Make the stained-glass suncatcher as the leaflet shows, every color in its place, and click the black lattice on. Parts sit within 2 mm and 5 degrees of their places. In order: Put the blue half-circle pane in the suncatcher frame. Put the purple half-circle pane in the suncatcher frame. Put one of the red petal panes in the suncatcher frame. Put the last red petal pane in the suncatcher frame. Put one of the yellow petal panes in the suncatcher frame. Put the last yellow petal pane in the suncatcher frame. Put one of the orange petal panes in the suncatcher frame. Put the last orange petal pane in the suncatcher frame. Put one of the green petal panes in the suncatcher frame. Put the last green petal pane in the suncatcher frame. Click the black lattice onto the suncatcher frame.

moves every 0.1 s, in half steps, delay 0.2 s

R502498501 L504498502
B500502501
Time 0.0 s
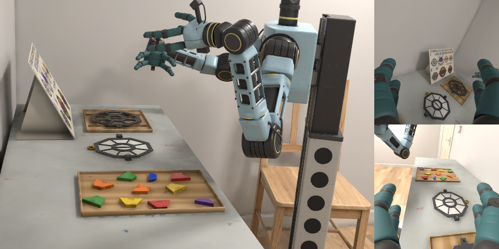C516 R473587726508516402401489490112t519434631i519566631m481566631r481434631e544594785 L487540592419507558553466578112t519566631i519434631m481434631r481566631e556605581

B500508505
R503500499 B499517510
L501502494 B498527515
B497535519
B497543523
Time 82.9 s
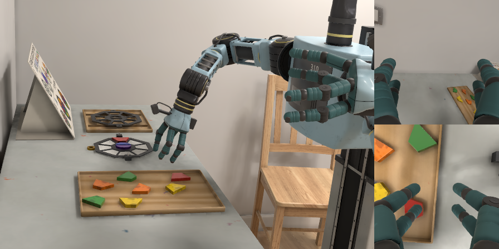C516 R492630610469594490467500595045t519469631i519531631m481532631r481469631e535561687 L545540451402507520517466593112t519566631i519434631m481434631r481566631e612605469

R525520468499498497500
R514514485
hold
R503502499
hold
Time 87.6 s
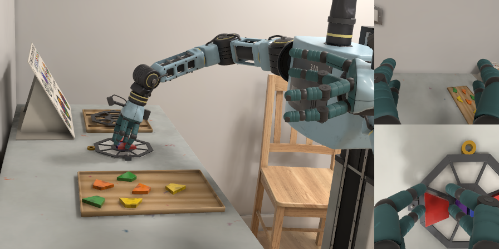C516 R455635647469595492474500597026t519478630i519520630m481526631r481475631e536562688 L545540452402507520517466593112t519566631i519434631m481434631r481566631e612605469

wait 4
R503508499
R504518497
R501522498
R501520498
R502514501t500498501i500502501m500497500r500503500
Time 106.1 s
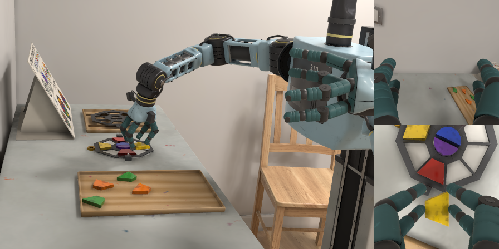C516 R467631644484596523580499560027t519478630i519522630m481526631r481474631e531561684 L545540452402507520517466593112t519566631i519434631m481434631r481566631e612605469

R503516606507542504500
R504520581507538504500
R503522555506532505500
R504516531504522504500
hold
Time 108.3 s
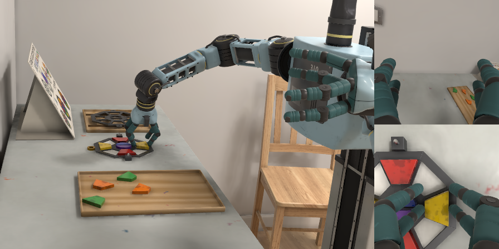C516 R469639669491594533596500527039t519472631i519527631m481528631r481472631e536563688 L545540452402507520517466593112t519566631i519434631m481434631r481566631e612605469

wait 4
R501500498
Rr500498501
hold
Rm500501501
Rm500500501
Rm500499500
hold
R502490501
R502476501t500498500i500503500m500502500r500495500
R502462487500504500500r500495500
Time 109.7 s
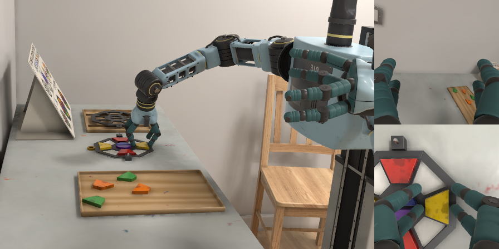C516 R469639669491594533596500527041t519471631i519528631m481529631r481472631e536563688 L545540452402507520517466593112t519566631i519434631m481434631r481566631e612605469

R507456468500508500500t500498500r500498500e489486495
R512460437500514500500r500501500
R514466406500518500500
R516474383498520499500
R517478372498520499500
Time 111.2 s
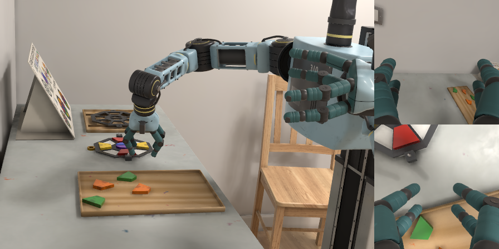C516 R476628610501594534600500495046t519469631i519531631m481531631r481469632e510565656 L545540451402507520517466593112t519566631i519434631m481434631r481566631e612605469

R518514379500518500500
R515516394500518500500
R512520419499516502500
R510524445499514502500
R507520468
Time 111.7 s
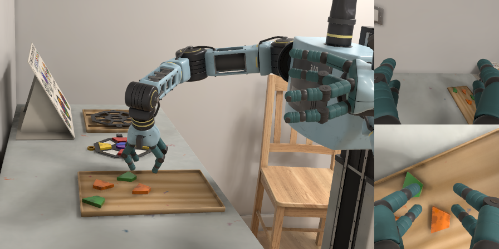C516 R479631586507593535598500482046t519469631i519531631m481531631r481469632e506569634 L545540451402507520517466593112t519566631i519434631m481434631r481566631e612605469

hold
hold
hold
R501500503
hold
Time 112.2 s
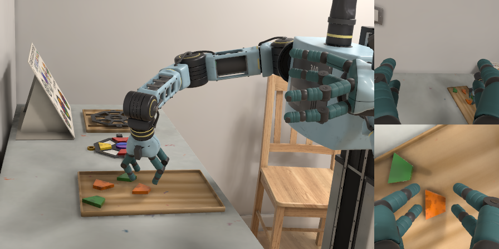C516 R480634580508594534597500478046t519469631i519531631m481531631r481469632e506570630 L545540451402507520517466592112t519566631i519434631m481434631r481566631e612605469

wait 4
R499512506
R497524505500502500500
R497534505
R498534504t500506500i500494500m500494500r500507500
R501528503t500512500i500488500m500488500r500513500
R501518503t500512500i500488500m500488500r500513500
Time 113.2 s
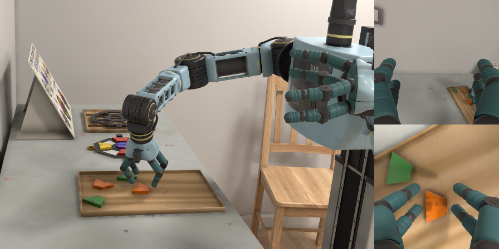C516 R480638580508593535597500477046t519469631i519531631m481531631r481469632e507572630 L545540451402507520517466592112t519566631i519434631m481434631r481566631e612605469

Rt500501500i500499500m500498499r500502499
Rt500498499i500500499m500496498r500505498
Rm500496498
hold
hold
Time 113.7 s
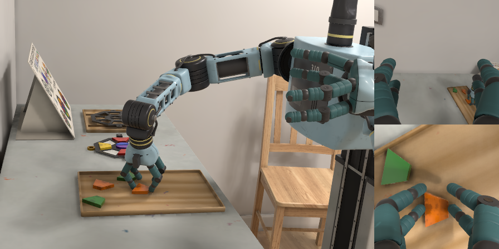C516 R480640580508594534597501477029t519477631i519523631m481526631r481474631e507573629 L545540451402507520517466593112t519566631i519434631m481434631r481566631e612605469

hold
R502488501
R500472504498496499500
R494460517496486498500
R486456538494472499500
R476462562494460499500
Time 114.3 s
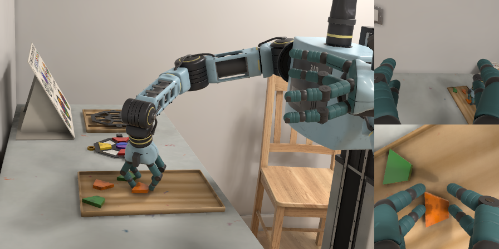C516 R479637580507594534598500479029t519477630i519522630m481526631r481475631e507572631 L545540451402507520517466592112t519566631i519434631m481434631r481566631e612605469

R466470581494454499500
R457476595494454499500
R453482602494454499500
R451486607496454500500
R450490609497452501500
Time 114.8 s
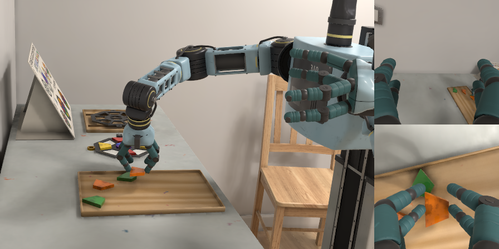C516 R472631595498595530600499508029t519477630i519522630m481526631r481475631e508567646 L545540451402507520517466592112t519566631i519434631m481434631r481566631e612605469

R451492612497452501500
R450494614499452502500
R450496614499452502500
R448498613501452503500
R450502609501452503500
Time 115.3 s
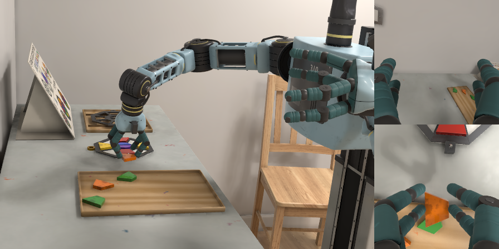C516 R461630617489596526591500540029t519477630i519522630m481526631r481475631e513564663 L545540451402507520517466592112t519566631i519434631m481434631r481566631e612605469

R451504607503452504500
R453506606504452506500e534490548
R455508603504452506500
R460512594504454506500
R463516582506456505500
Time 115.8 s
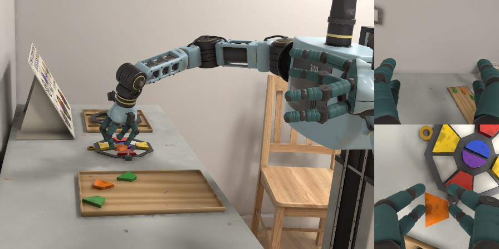C516 R451631639479595521573501568029t519477630i519522630m481526631r481475631e521562674 L545540451402507520517466593112t519566631i519434631m481434631r481566631e612605469

R472522564506460505500
R479524546506464505500
R489518526504476504500
hold
hold
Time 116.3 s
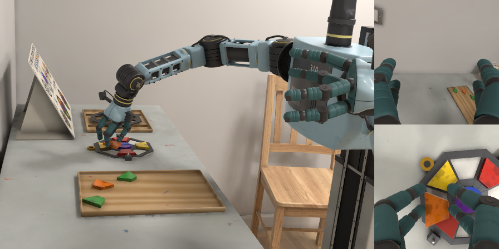C516 R445635651471594518552500585029t519477630i519522630m481526631r481475631e525563678 L545540452402507520517466593112t519566631i519434631m481434631r481566631e612605469

R502500501
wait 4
R501498498
R502498496
hold
hold
hold
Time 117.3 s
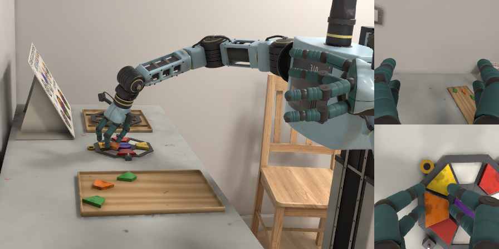C516 R444636651470594518551500586029t519477630i519522630m481526631r481475631e525563678 L545540452402507520517466593112t519566631i519434631m481434631r481566631e612605469

hold
R500508500
R500516500
R500520500
R500518500
R502514501t500498500i500502500m500497499r500503499
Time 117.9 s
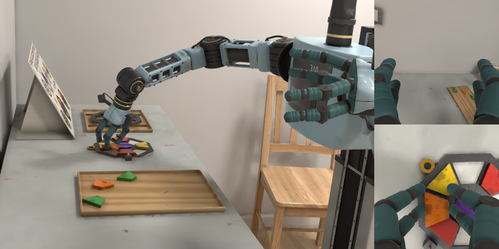C516 R444637651470594518551500586029t519477630i519522630m481526631r481475631e524564678 L545540452402507520517466593112t519566631i519434631m481434631r481566631e612605469

R502510501t500496501i500504501m500501500r500499500
R502506501t500495501i500506501m500502500r500497500
Rt500496501m500502500r500497500
Rm500502500r500496500
hold
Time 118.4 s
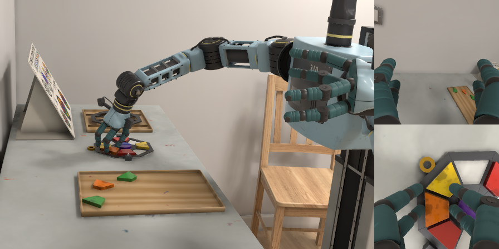C516 R444640651470594518551500586038t519472631i519527631m481528631r481474631e524564677 L545540452402507520517466593112t519566631i519434631m481434631r481566631e612605469

Rr500496501
hold
R502492501m500501501
R502478501r500497501
R503464490500498500500t500497500i500503500m500503501r500495500
R503454472m500502500r500498500
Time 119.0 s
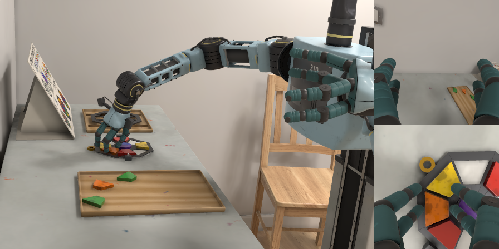C516 R444639651470594518550500586040t519471631i519528631m481529631r481471631e524564678 L545540452402507520517466593112t519566631i519434631m481434631r481566631e612605469

R505454440500496500500t500498500
R506460407499496502500r500501500
R507468383500494500500
R508476368e454494441
R508482363502496501500
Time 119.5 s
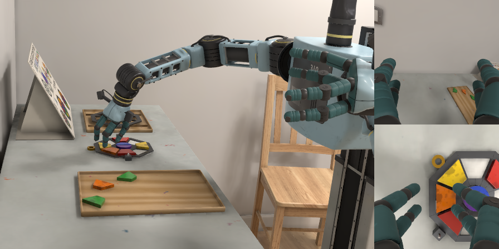C516 R445631641469594517549500587045t519469631i519531631m481531631r481468631e521563675 L545540452402507520517466593112t519566631i519434631m481434631r481566631e612605469

R510486360501496503500
R510492360501494503500
R510496360499494502500
R509500361499494502500
R511506362
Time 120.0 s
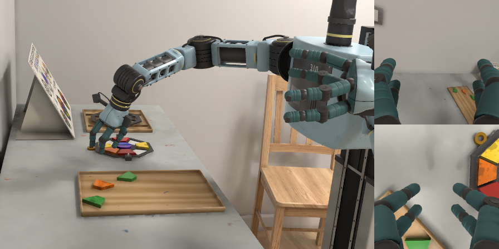C516 R446628613468593517546500589046t519469631i519531631m481531631r481468631e512563660 L545540451402507520517466593112t519566631i519434631m481434631r481566631e612605469

R509510370499496502500
R509516384499494502500
R509520406
R506524434
R505522460499498502500
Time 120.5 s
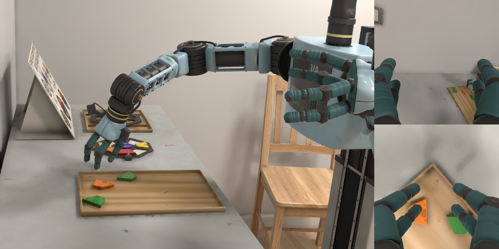C516 R447630587467593516543500590046t519469631i519531631m481531631r481468631e506565640 L545540451402507520517466593112t519566631i519434631m481434631r481566631e612605469

R503516481499498502500
hold
hold
hold
hold
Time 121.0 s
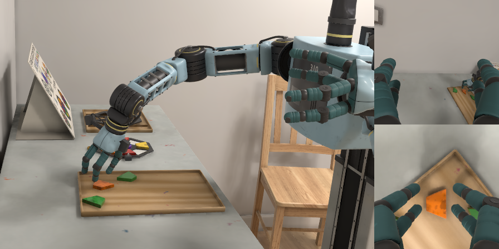C516 R448634580466593515542500591046t519469631i519531631m481531631r481468631e506567635 L545540451402507520517466593112t519566631i519434631m481434631r481566631e612605469

hold
hold
R500498504
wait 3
R501514503
R498528504500502500500
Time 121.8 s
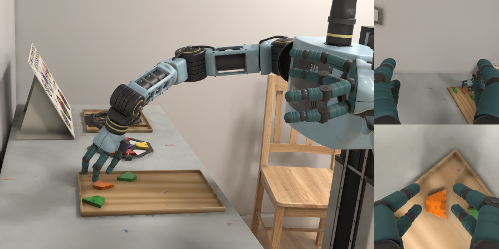C516 R448634580466593515541500591046t519469631i519531631m481531631r481468631e506567636 L545540451402507520517466592112t519566631i519434631m481434631r481566631e612605469

R499536502
R499534502t500506500i500494500m500494500r500507500
R501526503t500512500i500488500m500488500r500513500
R503518504t500512500i500488500m500488500r500513500
Rt500502499i500498499m500497499r500503499
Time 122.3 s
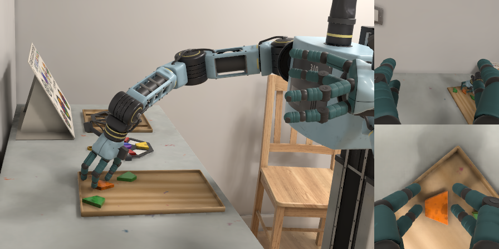C516 R447640580466593516542500591036t519474631i519526631m481527631r481473632e506570634 L545540451402507520517466592112t519566631i519434631m481434631r481566631e612605469

R501508503t500499499i500499499m500495498r500505498
hold
hold
hold
R501504503
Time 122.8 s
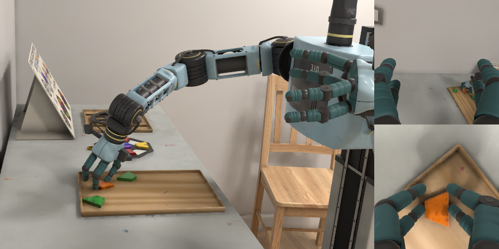C516 R447640580466593516542500591027t519478630i519521630m481526631r481474631e506570634 L545540451402507520517466592112t519566631i519434631m481434631r481566631e612605469

R501490503
R502472505500498500500
R500460518502486496500
R497454537501470494500
R494464562500458491500
R491470580498452490500
R488480595498452490500
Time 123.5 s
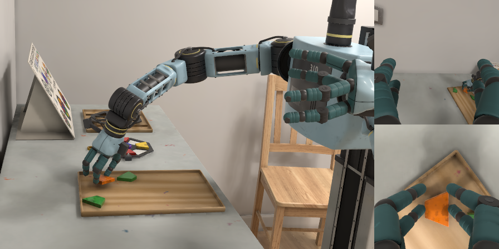C516 R447634583467593513534499594027t519478630i519521630m481526631r481474631e506567640 L545540451402507520517466592112t519566631i519434631m481434631r481566631e612605469

R487484606500452491500
R488486613499450493500
R489488615499450493500
R490490618498450495500
R491494621498450495500
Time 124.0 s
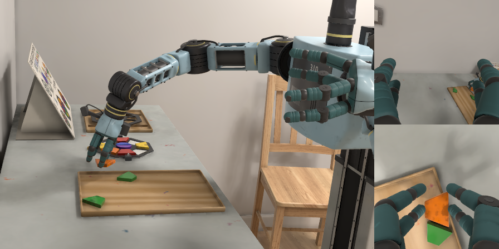C516 R444631602470595502500498600027t519478630i519521630m481526631r481474631e512564660 L545540451402507520517466592112t519566631i519434631m481434631r481566631e612605469

R490496623497450496500
R492498623498450499500
R492500623497450501500
R493500622496450503500
R493502622496450503500
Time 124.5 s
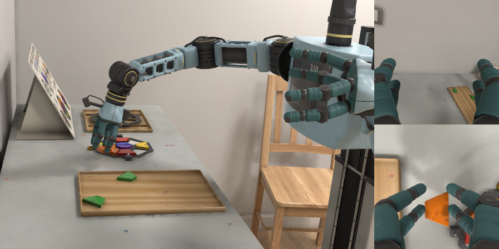C516 R442630625474596490466500594027t519478630i519521630m481526631r481474631e521563674 L545540451402507520517466592112t519566631i519434631m481434631r481566631e612605469

R494504618496450503500
R494506615496450504500
R495508612495450506500
R496512606495452506500
R498516593496452509500
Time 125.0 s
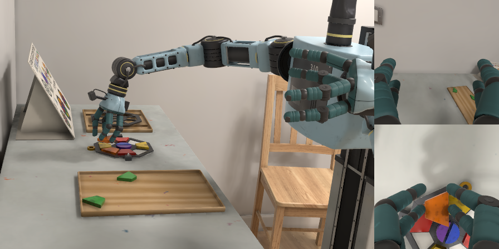C516 R441631649478595479436502577027t519478630i519521630m481526631r481474631e526564680 L545540452402507520517466593112t519566631i519434631m481434631r481566631e612605469

R500520576496456509500
R502524555496460509500
R502518532
R502510514498486504500
hold
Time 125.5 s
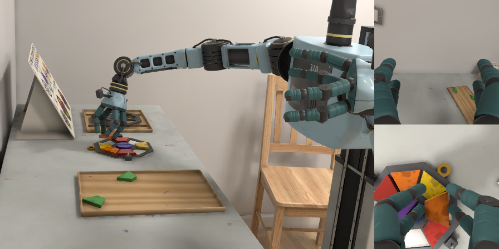C516 R440635665481593468415501553027t519478630i519521630m481526631r481474631e525567678 L545540452402507520517466593112t519566631i519434631m481434631r481566631e612605469

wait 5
R503498499
hold
hold
hold
R501506498500498500500
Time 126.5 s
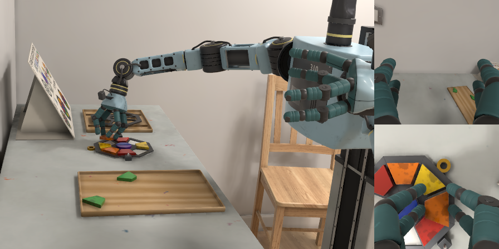C516 R440636666481593467414500550027t519478630i519521630m481526631r481474631e525567678 L545540452402507520517466593112t519566631i519434631m481434631r481566631e612605469

R501514498
R501518498
R503518499
R503514499t500498500i500502500m500497499r500503499
R503510499t500495501i500505501m500501500r500499500
Rt500494501i500507501m500503500r500497500
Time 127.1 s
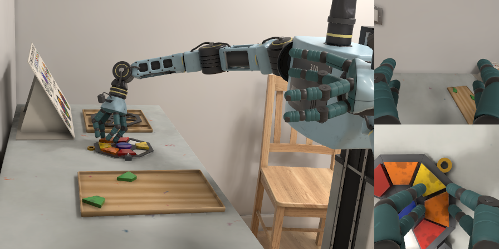C516 R440639666482593467413500549028t519478630i519522630m481526631r481474631e524569677 L545540452402507520517466593112t519566631i519434631m481434631r481566631e612605469

Rr500497500
R502500501m500503500r500497500
Rr500499500
Rr500499500
Rm500502501
R502492501r500499500
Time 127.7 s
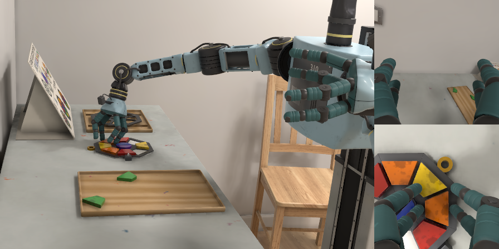C516 R440639666482593467413500549040t519472631i519528631m481529631r481472631e524569676 L545540452402507520517466593112t519566631i519434631m481434631r481566631e612605469

R502476501e502484505
R501464489501508498500t500497500i500503500m500503500r500497500
R502458470504522496500m500501500
R505462442505536494500
R506468418506544492500
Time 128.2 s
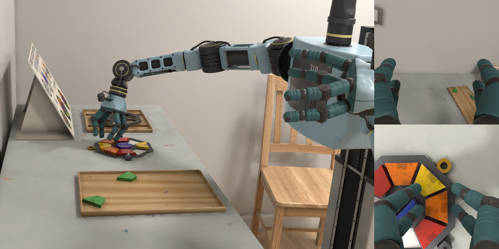C516 R440635664481593468415501553044t519470631i519530631m481531631r481470631e525566678 L545540452402507520517466593112t519566631i519434631m481434631r481566631e612605469

R507476396504546491500
R507480383504548493500
R508484372504548493500
R511486367504548496500
R511488362504548496500
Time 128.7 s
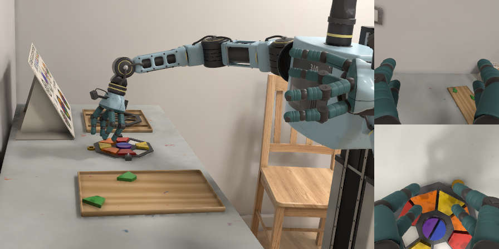C516 R441631645478595479436502577046t519469631i519531631m481531631r481469631e525563679 L545540452402507520517466593112t519566631i519434631m481434631r481566631e612605469

R512490360504548497500e458492450
R513492359504548497500e453490438
R513494359503548499500
R514496361503548499500
R515496360502548501500
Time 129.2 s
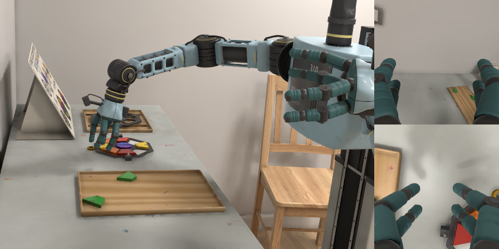C516 R443629617475596490464500593046t519469631i519531631m481531631r481469631e516562668 L545540452402507520517466593112t519566631i519434631m481434631r481566631e612605469

R516498360501548503500
R515500360503548504500
R515502362502548505500
R515504362502548505500
R517504368501548507500
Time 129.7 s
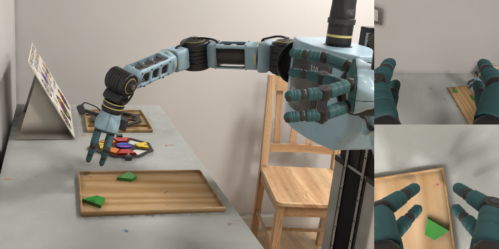C516 R445629589473596501497498600046t519469631i519531631m481531631r481469631e507562648 L545540451402507520517466593112t519566631i519434631m481434631r481566631e612605469

R517506372500548509500
R517510381502548510500
R516514392502546510500
R515518411501542512500
R513520435499538511500
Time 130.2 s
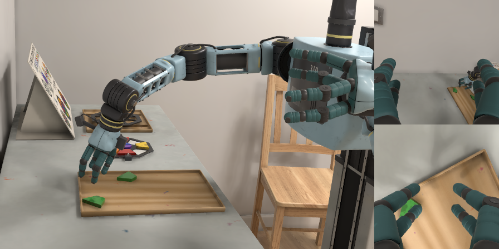C516 R448631564470595512530497595046t519469631i519531631m481531631r481469631e506565620 L545540451402507520517466593112t519566631i519434631m481434631r481566631e612605469

R509518460500530509500
R505512480499518506500
hold
R502502501
hold
